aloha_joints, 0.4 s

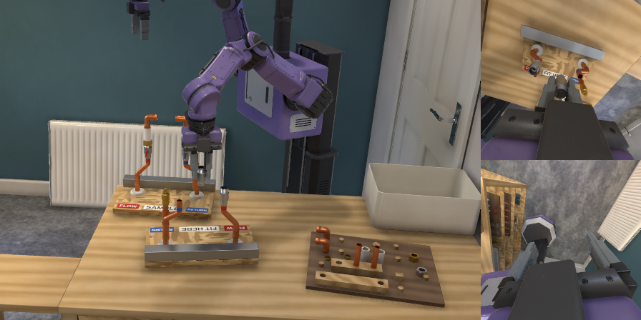R joints 163 -16 -48 88 60 -112 -7, 421 -409 422, 0 0 -100, 0 -100 0, 94. L joints 129 -7 -52 71 71 -95 58, 551 457 246, -1 0 -100, 97 -26 -1, 23. Torso joints 691. Base. Camera 1100 1671 878, -44 -80 -41, -89 46 4
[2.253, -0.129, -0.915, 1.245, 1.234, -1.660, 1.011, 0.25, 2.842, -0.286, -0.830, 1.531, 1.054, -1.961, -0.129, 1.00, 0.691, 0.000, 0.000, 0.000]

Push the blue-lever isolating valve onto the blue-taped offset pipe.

[2.161, -0.111, -0.864, 1.112, 1.241, -1.638, 1.113, 0.00, 2.843, -0.285, -0.830, 1.531, 1.053, -1.963, -0.129, 1.00, 0.691, 0.000, 0.000, 0.000]
